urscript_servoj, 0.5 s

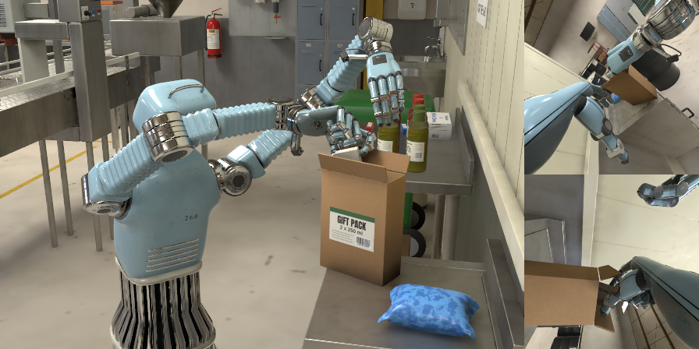R joints 144 21 -77 84 -140 88 -149, 613 206 258, 72 -55 -44, 69 67 29, 23, tips 17 55 128, 16 121 128, 6 68 77, -10 64 57, -22 63 51. L joints 20 121 40 57 130 -98 -42, 471 430 291, 13 16 -98, -77 64 0, 108, tips 16 -23 126, 25 -155 127, 6 -155 127, -11 -156 122, -28 -156 103. Torso joints 183. Camera 1603 -606 618, -81 49 -30, 52 85 -1
servoj([2.5138, 0.3661, -1.3370, 1.4613, -2.4475, 1.5275, -2.6029]) # right
rq_move(200) # right
set_thumb([0.017, 0.055, 0.128]) # right
set_index([0.016, 0.121, 0.128]) # right
set_middle([0.006, 0.068, 0.077]) # right
set_ring([-0.010, 0.064, 0.057]) # right
set_little([-0.022, 0.063, 0.051]) # right
servoj([0.3523, 2.1158, 0.6998, 0.9946, 2.2630, -1.7023, -0.7243]) # left
rq_move(0) # left
set_thumb([0.016, -0.023, 0.126]) # left
set_index([0.025, -0.155, 0.127]) # left
set_middle([0.006, -0.155, 0.127]) # left
set_ring([-0.011, -0.156, 0.122]) # left
set_little([-0.028, -0.156, 0.103]) # left
set_torso([0.183])

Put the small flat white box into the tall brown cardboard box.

servoj([2.5150, 0.3654, -1.3362, 1.4602, -2.4465, 1.5279, -2.6042]) # right
rq_move(180) # right
set_thumb([0.016, 0.050, 0.129]) # right
set_index([0.016, 0.128, 0.128]) # right
set_middle([0.006, 0.069, 0.079]) # right
set_ring([-0.010, 0.064, 0.062]) # right
set_little([-0.021, 0.061, 0.055]) # right
